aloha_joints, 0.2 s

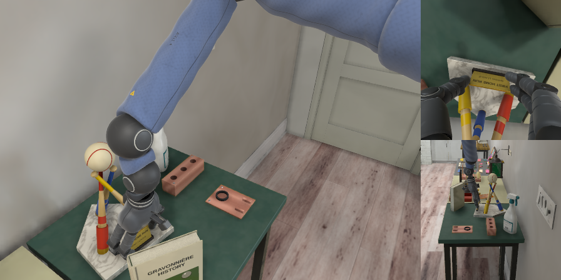R joints 3 96 -41 117 -54 -25 85, 422 -720 68, 7 -24 -97, 90 44 -4, 78, tips 0 -55 177, 15 39 178, -15 51 178. Torso joints 836. Base. Camera 532 -147 758, -41 -72 -56, -87 49 1
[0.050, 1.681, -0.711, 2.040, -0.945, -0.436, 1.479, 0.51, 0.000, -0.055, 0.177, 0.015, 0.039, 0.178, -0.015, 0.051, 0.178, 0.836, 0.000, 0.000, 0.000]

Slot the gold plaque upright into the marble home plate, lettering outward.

[0.047, 1.674, -0.712, 2.045, -0.945, -0.445, 1.481, 0.41, 0.000, -0.048, 0.177, 0.015, 0.040, 0.177, -0.015, 0.040, 0.177, 0.836, 0.000, 0.000, 0.000]
